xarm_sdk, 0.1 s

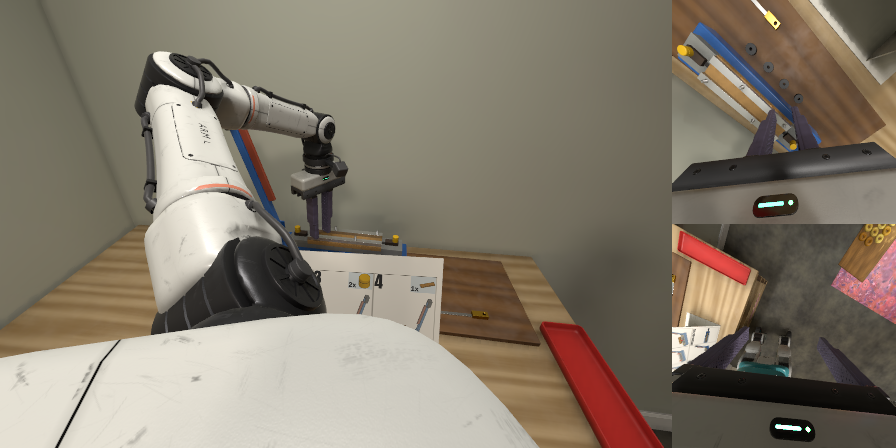R 434 -72 460, 0 0 -100, 0 -100 0, 128. L 163 728 144, 0 1 -100, -84 -55 0, 30. Base. Head 80 32. Camera 86 88 566, 15 83 -53, 98 -18 0
right.set_servo_cartesian([434.2, -72.3, 460.2, 180.0, -0.1, 0.0])
right.set_gripper_position(850)
left.set_servo_cartesian([163.0, 728.1, 144.4, -179.9, 0.4, -56.8])
left.set_gripper_position(197)
base.move(0.0, 0.0, 0.0)
head.move(79.6, 32.1)

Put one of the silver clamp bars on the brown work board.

right.set_servo_cartesian([434.7, -72.0, 460.1, 180.0, 0.0, 0.0])
left.set_servo_cartesian([211.3, 752.8, 155.4, -179.9, 0.4, -36.8])
base.move(-0.1, -0.1, 0.0)
